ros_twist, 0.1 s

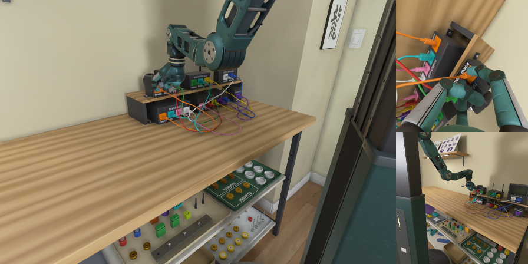R 553 -306 146, 64 -29 -71, 64 -30 71, 30, tips 0 29 106, 17 10 152, -18 10 152. Base. Camera 61 460 370, 36 -83 -42, -92 -40 1

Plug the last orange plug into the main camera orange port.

twist: {linear: {x: -0.006, y: 0.003, z: 0.009}, angular: {x: 0.00, y: 0.00, z: 0.00}}
gripper: {position: 0.030}
thumb: {thumb_x: 0.000, thumb_y: 0.000, thumb_z: 0.000}
index: {index_x: 0.000, index_y: 0.000, index_z: 0.000}
middle: {middle_x: 0.000, middle_y: 0.000, middle_z: 0.000}
cmd_vel: {linear: {x: 0.000, y: 0.000}, angular: {z: 0.00}}
